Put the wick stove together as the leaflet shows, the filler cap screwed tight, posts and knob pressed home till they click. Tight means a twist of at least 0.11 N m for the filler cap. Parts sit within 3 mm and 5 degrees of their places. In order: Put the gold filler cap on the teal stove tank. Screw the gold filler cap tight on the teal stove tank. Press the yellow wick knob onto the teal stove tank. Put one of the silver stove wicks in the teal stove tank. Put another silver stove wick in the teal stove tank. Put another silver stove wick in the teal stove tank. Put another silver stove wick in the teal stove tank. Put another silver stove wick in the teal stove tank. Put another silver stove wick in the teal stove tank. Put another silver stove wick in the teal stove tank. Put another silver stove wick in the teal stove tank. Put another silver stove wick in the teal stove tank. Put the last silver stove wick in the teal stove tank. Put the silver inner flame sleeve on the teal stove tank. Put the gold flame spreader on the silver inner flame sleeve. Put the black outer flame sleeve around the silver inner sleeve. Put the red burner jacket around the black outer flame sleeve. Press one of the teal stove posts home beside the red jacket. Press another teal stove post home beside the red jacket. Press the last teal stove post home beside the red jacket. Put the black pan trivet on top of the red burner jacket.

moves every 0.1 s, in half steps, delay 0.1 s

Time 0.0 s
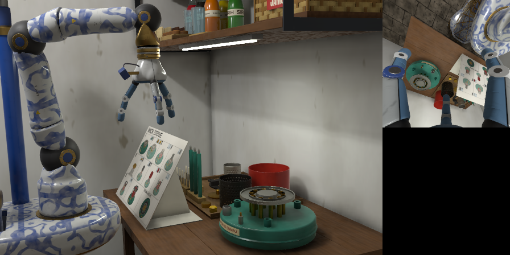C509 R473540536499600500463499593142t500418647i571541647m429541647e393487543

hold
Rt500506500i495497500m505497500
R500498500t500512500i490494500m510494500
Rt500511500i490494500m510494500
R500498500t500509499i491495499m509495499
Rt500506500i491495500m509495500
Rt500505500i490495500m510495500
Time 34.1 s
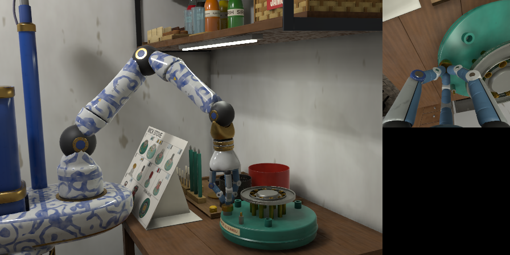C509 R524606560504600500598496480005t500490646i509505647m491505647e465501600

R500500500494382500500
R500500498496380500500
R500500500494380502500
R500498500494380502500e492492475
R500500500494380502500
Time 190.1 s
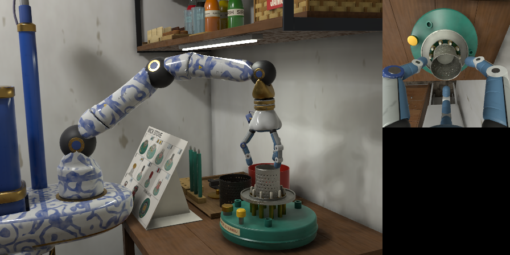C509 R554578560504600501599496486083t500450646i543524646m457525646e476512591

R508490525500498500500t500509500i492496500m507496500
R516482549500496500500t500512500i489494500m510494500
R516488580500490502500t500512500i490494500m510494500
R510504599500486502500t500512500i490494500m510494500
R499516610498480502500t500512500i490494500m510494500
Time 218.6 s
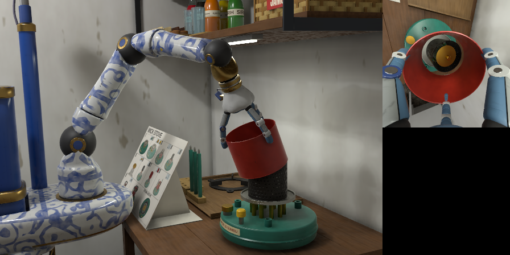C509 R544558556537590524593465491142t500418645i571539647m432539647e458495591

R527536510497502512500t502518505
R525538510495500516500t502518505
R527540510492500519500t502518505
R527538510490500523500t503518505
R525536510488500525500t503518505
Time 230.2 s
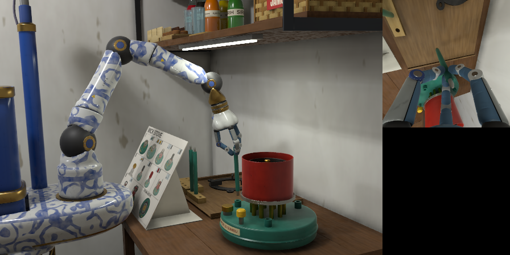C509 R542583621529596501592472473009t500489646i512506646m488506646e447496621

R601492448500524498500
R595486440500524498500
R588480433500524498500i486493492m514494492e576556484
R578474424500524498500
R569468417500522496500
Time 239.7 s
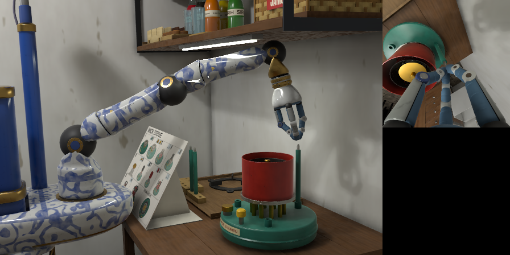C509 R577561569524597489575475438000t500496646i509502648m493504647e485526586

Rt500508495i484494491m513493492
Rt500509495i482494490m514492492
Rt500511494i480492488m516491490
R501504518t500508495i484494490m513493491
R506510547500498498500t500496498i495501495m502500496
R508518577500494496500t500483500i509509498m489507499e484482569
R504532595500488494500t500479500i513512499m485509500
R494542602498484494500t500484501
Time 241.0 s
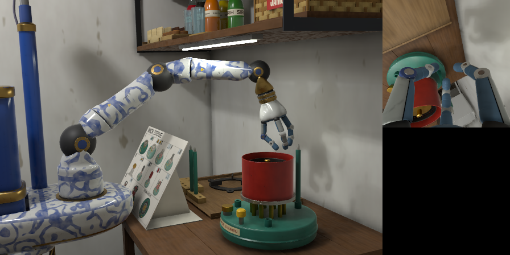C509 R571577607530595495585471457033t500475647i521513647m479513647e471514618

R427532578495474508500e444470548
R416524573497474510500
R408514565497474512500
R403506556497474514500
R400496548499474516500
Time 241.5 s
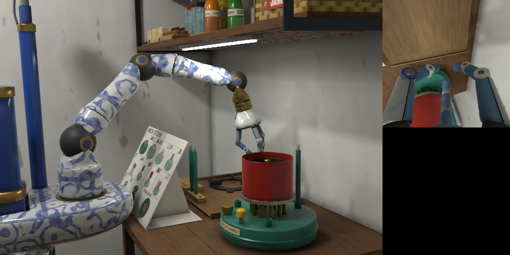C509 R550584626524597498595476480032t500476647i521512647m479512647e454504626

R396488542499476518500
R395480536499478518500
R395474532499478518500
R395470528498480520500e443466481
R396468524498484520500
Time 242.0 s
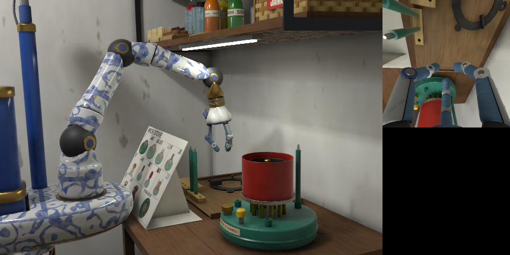C509 R522580636510599500599490502032t500476647i521512647m479512647e438492622

R404474520499490518500
R418488515501494512500
R447500510
R478502504
hold
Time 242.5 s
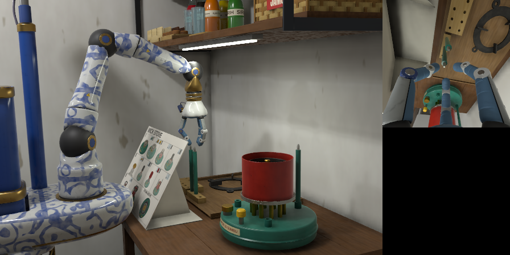C509 R501577641501600501600499509032t500476647i521512647m479512647e428487616

hold
R500498498
R500510498
R502532498
R502546498
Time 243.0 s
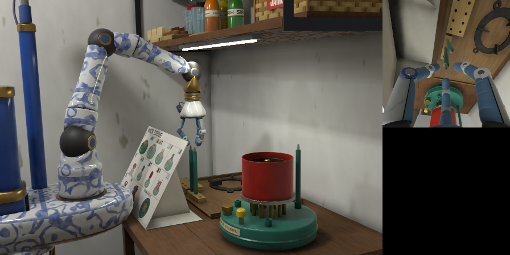C509 R501578640500600500600500509032t500476647i521512647m479512647e429488617

R502546498
R500538498
R500530500
R500520500
R500510500
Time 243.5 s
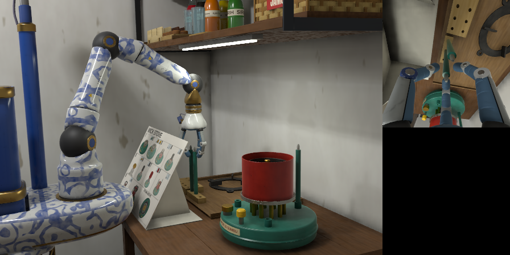C509 R501589640500600500600500509032t500476647i521512647m479512647e432490620

hold
hold
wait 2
Rt500503500i497498500m503499500
Rt500505500i495497500m504498500
Rt500505500m505498500
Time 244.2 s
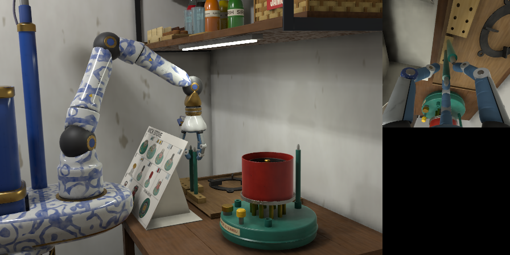C509 R501589640500600500600500509027t500479647i519511647m481511647e432490620

Rt500505500i495497500m504498500
Rt500505500i495497500m504497500
Rt500505500i495497500m504497500
Rt500505500i495497500m505497500
Rt500505500i495497500m505498500
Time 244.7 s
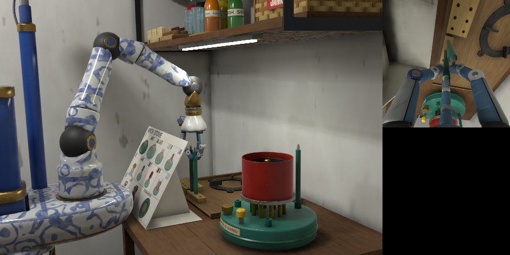C509 R501589640500600500600500509013t500486647i512507647m487507647e432490620

Rt500501499i498499499m501500499
Rt500505497i493496495m506496496
Rt500509495i487493492m512493493
Rt500512494i484491490m516491491
R500494500i485491491m515492491
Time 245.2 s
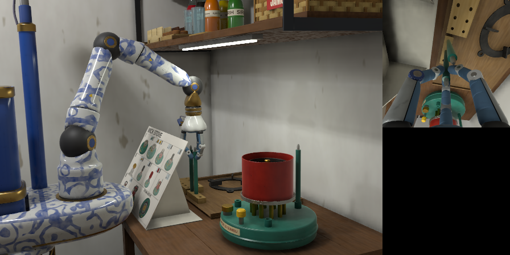C509 R501589640500600500600500509009t500488646i511506646m488506646e432490620

R500474500
R502454494500502500500
R507452466502512498500
R511460437506524498500e487482463
R515468413510532499500
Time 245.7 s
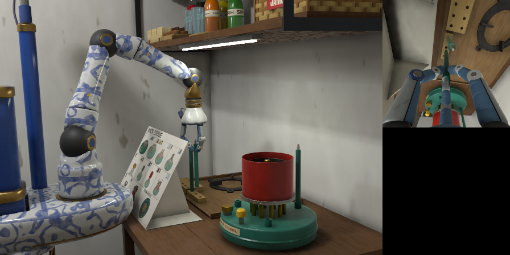C509 R503580634501600503600499500009t500488646i511506646m488506646e429486614

R518472401510536497500
R521474393510534497500
R521474391512532499500
R523474392512528501500
R523476390510524501500
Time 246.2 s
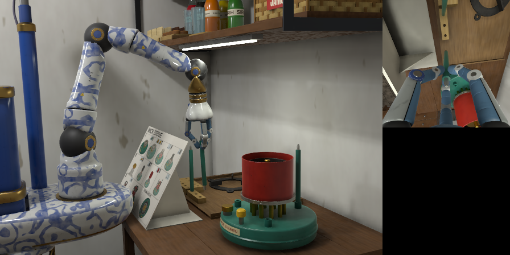C509 R508573607504599513596500471009t500488646i511506646m488506646e429483602

R525476390510518501500
R525478392510514501500
R527480392508506501500e556518499
R527482392508500501500
R529484392506494500500
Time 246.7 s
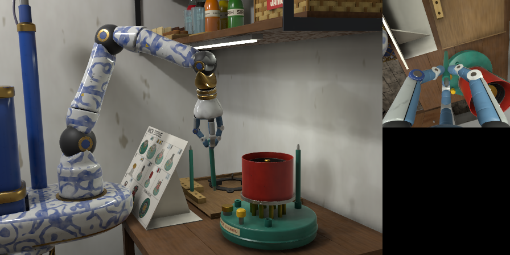C509 R516567578505597522592504462009t500488646i511506646m488506646e442487599

R531484392506488498500
R533486392506480497500
R535488394504474496500
R534492400502468494500
R531494410503464492500
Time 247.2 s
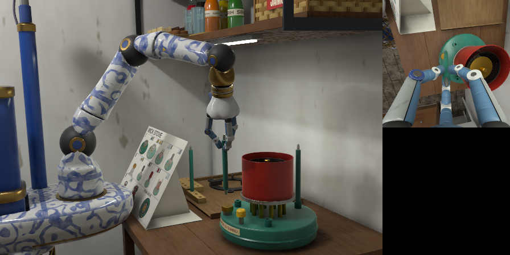C509 R525564551502596527598503481009t500488646i511506646m488506646e461497586

R530496422503462490500
R529498434501462490500
R526500446499464490500
R526500456499464488500
R525502464499464488500
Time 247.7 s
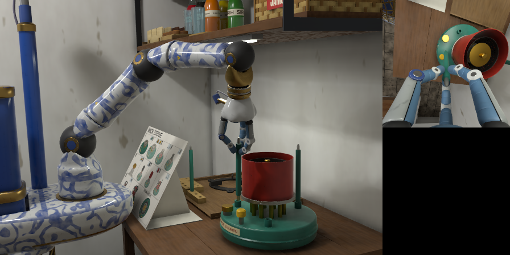C509 R532563534501596529599495515009t500488646i511506646m488506646e471508570

R523506470499464488500
R522506478497464488500
R522506482497464488500
R521508488495464490500
R521508494493464489500
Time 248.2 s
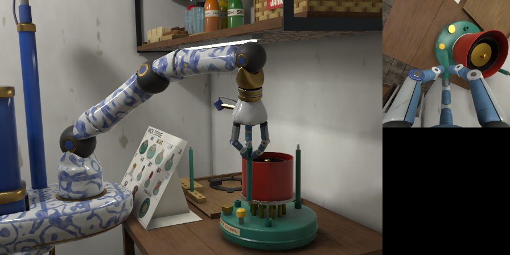C509 R538565528501596527587486547009t500488646i511506646m488506646e475516561

R520506500493464489500e512514503
R518504501491464489500e513510507
R518506503491464491500
R517504507489464491500
R517504509489466493500
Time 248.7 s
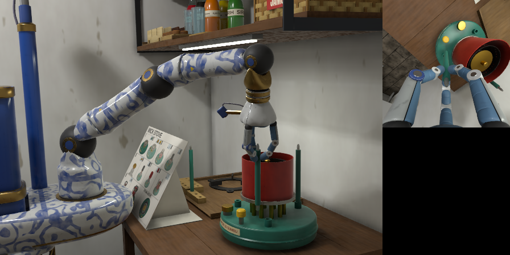C509 R543567529501598520565484574009t500488646i511506646m488506646e477518563

R517502511486466495500
R517500513486464497500
R517500515484464497500
R517500515484466497500
R515500515486466499500
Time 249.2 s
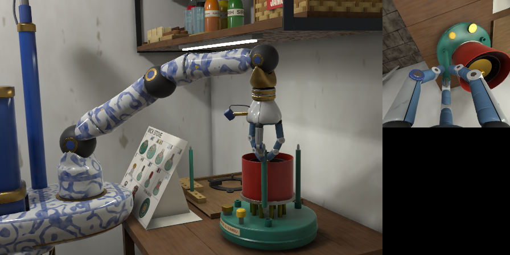C509 R548568532501600507537493593009t500488646i511506646m488506646e478518568

R513504513488470501500
R511510511490478501500
R505506508494488500500t500512494i486491491m513492492
hold
hold
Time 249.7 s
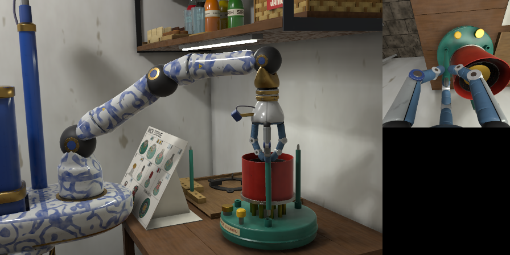C509 R550569534500600500521500598009t500488646i511506646m488506646e479518572

hold
R502508500
R500514500500500502500
R500514500
R500510500
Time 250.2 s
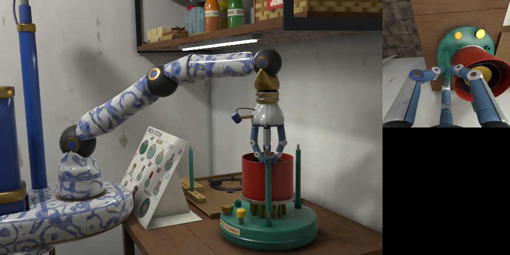C509 R550571534499600500521500598009t500488646i511506646m488506646e480518572

R500508500
R500510500
R500514500
R500516500
hold
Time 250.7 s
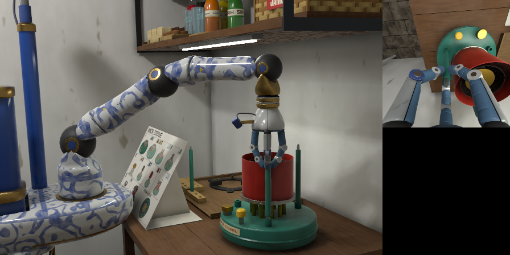C509 R550575534499600500521500598009t500488646i511506646m488506646e480518573

hold
hold
hold
R500510500t500516491i481488487m519489488
R500518500t500529480i466480470m533481472
R500522500t500539465i456475446m543475448
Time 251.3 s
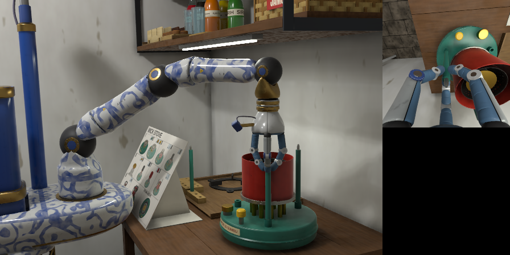C509 R550576534499600500521500598008t500489646i510506646m489506646e480518574

R500530500t500539465i456474445m544475447
R500538500t500538466i456474445m544475447
R502544500i457474446
R502544500
hold
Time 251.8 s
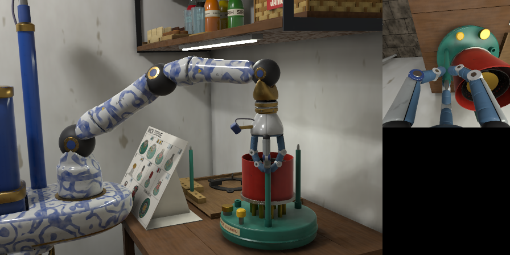C509 R550577534501600500521500598006t500490644i509506644m489506644e479517574

hold
R502520500
R502502500
R502500500
R500500502
hold
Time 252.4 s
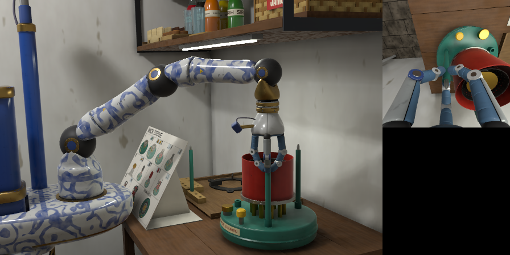C509 R550577534499600500521500598006t500489644i510506645m489506645e480518573

hold
Rt500531477i463479463m537479464
R500498500t500512494i485491491m515491491
Rt500499500i500500501m501500500
Ri501500500m500501500
Rt500499499i501501499m499501499
Rt500499499i501501499m499501499
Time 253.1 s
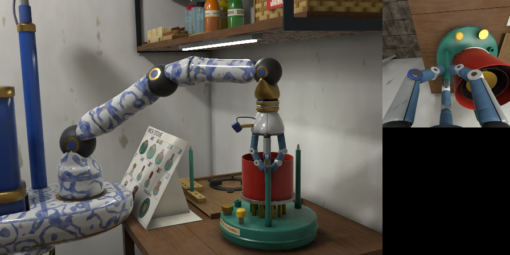C509 R550577534499600500521500598012t500486645i512507646m487507646e480518573

Rt500495500i505503500m496503500
R500498500500498500500t500489501i510506501m492505501
R502488500500492500500t500491501i508505501
R502478502502482500500t500495501
R502478502502472500500
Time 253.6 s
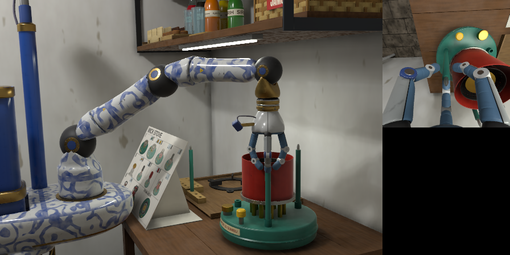C509 R550574534499600501515500599032t500476646i521512646m479512646e480518572

R502486502504466500500
R504490502504462500500t500499500
R504490504504460500500
R503490506504460500500
R503492506506462500500
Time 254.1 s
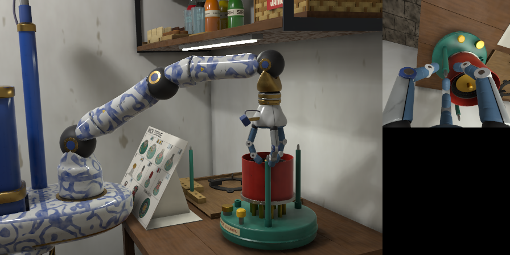C509 R551571535498600503480496598033t500475646i521512646m479512646e480520569

R505492508506462498500
R505490508506462497500
R505488514508462497500
R506490521510462497500
R505490537512464497500
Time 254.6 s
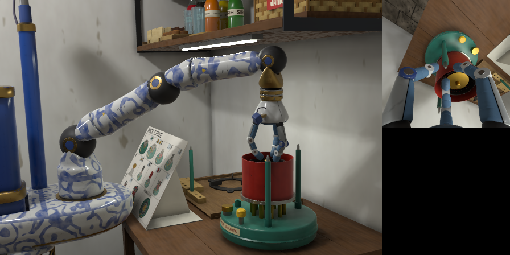C509 R552569539498600510448491585033t500475646i521512646m479512646e481524565

R501486556518470497500
R496486578524488502500
R489488587525510508500e498478530
R483492587523524514500e495472536
R480494579521528518500
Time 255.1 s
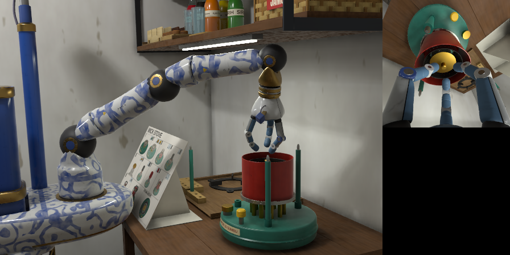C509 R550565559494596528445473579033t500475646i521512646m478512646e480520571

R478496570518530520500
R477498566516532519500
R477498566514532519500
R475498566512530521500
R475500564510530523500
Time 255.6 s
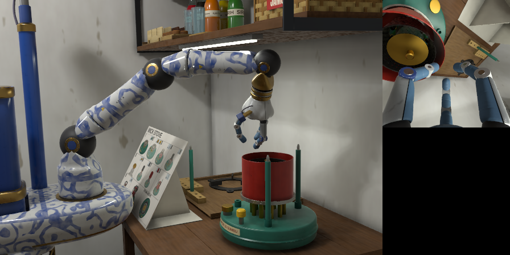C509 R544565577487589544475455586033t500475646i521512646m478512646e476512578

R472500568510532523500
R470500568508532523500
R468500570506532523500e475470538
R466502569504530522500e472470542
R464502573502532522500
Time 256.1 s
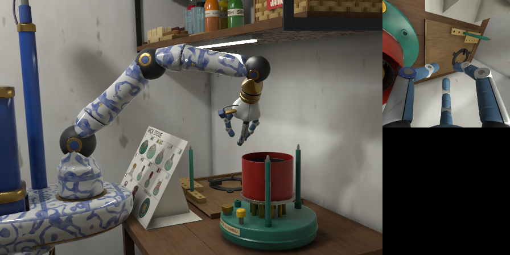C509 R536565596484583553510448585033t500475646i521512646m478512646e469504587

R460504575500532522500
R458504577498532522500
R456506577494534520500
R451508578493534517500
R447510580491534515500
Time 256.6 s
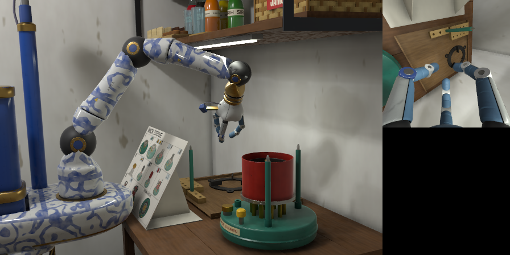C509 R524567616486582555545455577033t500475646i521512646m478512646e456494596

R445512580487534513500
R443514578481532508500
R444514576480532504500
R444516572478532502500
R446518568476530498500
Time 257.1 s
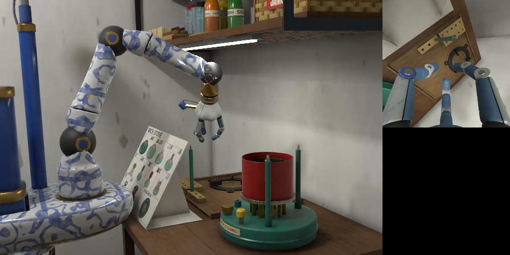C509 R509571636495590544570471566033t500475646i521512646m478512646e437485601

R449520564472528496500
R451520558474526494500
R460516547478522494500
R471510532484516495500
R485506517
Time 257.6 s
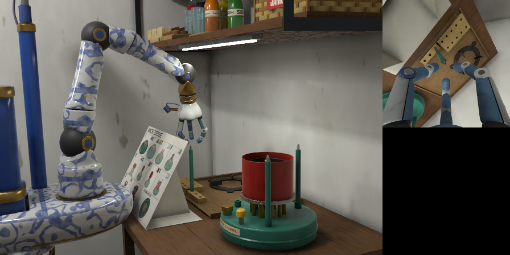C509 R498576649508597524581480555034t500475646i521512646m478512646e426482601

R496502506
hold
R500500500500500500500
hold
hold
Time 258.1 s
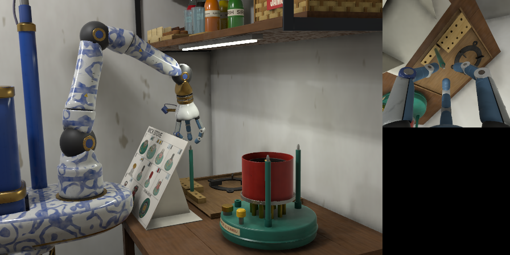C509 R497576649508597523581480554034t500475646i521512646m478512646e426482601

R500522498t500501500m501500500
R502542498t500505499i493496498m506497498
R502550500t500501500i499499500m501500500
R500546500500502500500t500505498i492495497m507496497
R500536500t500498501i503501501m498501501e508508521
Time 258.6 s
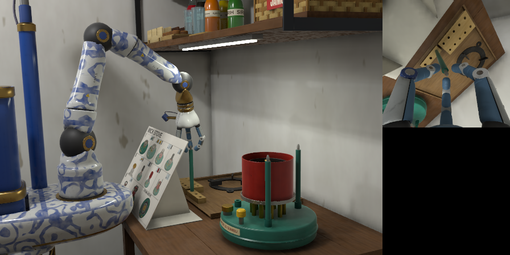C509 R497586649508597523582480554026t500478645i517510645m482511645e429484605

R500528498i503502501
R500514500m496502502
hold
hold
Rt500503500i498499500m502499500
Rt500505500i496498500m504498500
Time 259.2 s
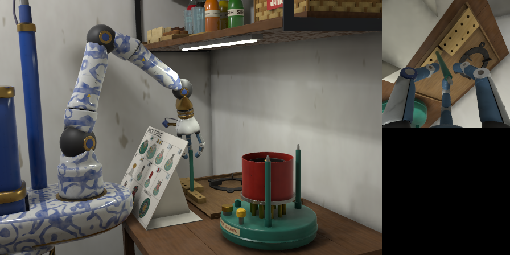C509 R497589649508597523582480554030t500477647i520512646m480512646e430485607

Rt500505500
Rt500505500i496498500m504498500
Rt500505500i496498500m504498500
Rt500505500i496498500m504498500
Rt500505500i496497500m504497500
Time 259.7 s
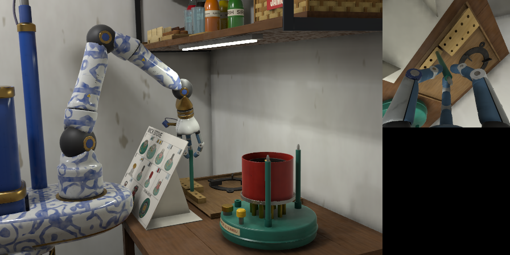C509 R497589649508597523582480554016t500485647i514509646m486509647e430485607

Rt500505500i496497500m504497500
Rt500501500i498499500m504497500
Rt500504498i495497497m505497497
Rt500508495i489493493m510494493
Rt500513493i485491490m515492490
R500496500i486492491m514492491
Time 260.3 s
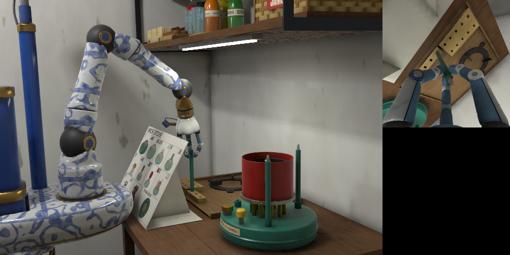C509 R497590649508597523582480554010t500488646i512507646m488507646e430485607

R500476500t500511494
R502454494
R513450469500506500500
R523458442498514502500
R530472422498526504500
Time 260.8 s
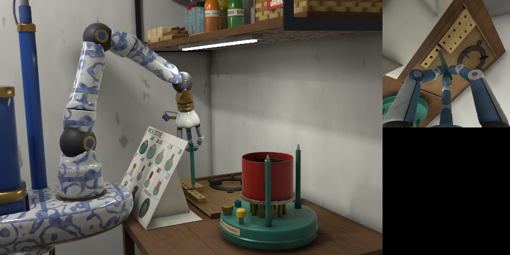C509 R499581645509597523583480551009t500488646i511507646m488507646e427483602

R531484416498534504500
R531488416496538502500
R528490422496538502500
R526490430496538502500
R523490434498540500500
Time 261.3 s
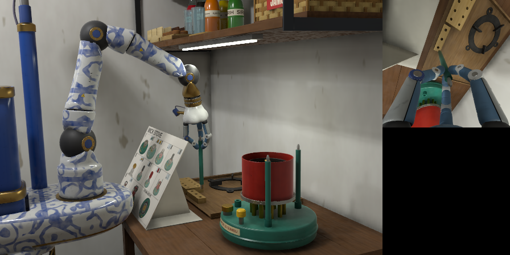C509 R507577624513598517596483523009t500488646i511507646m488507646e427482598

R523490436498540500500
R523490438498538500500
R527488438498538500500
R529486438498538498500
R529486436498538498500
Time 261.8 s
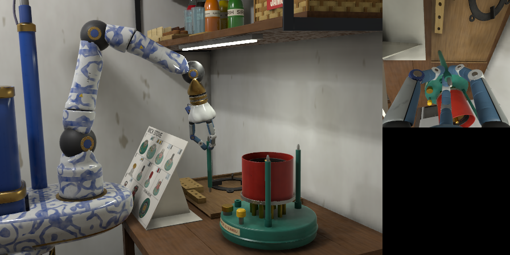C509 R514574607518598511598484489009t500488646i511507646m488507646e428482597

R529486436500538498500
R533484435500538496500
R538482431500538496500
R546480424500536496500e537512517
R553480422500534496500
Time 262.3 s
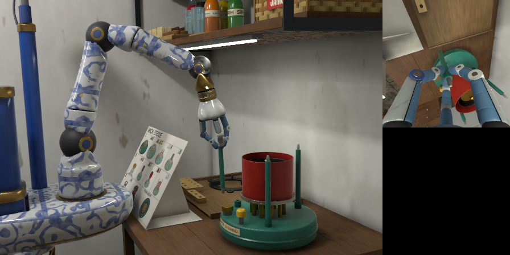C509 R524570589522597504588482456009t500488646i511507646m488507646e434484598

R549492436500522496500
R538502453500510498500
R520504476
R507502493i488492493
hold
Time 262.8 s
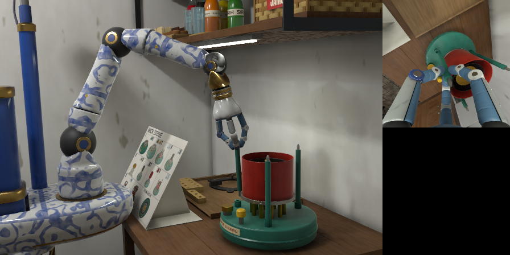C509 R533569577524597501580481444009t500488646i511507646m489507646e443488600

hold
hold
hold
hold
R500498502
hold
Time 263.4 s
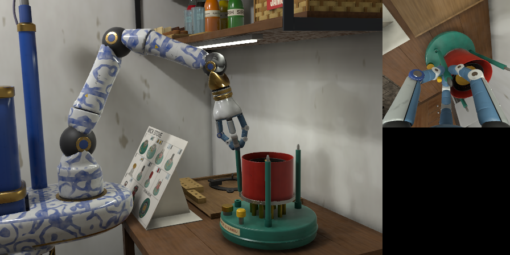C509 R533569577524597501581481444009t500488646i511507646m489507646e443488600

hold
hold
R498504498498500506500
R498512496497502510500
R498514498499502508500
R500512500500500504500
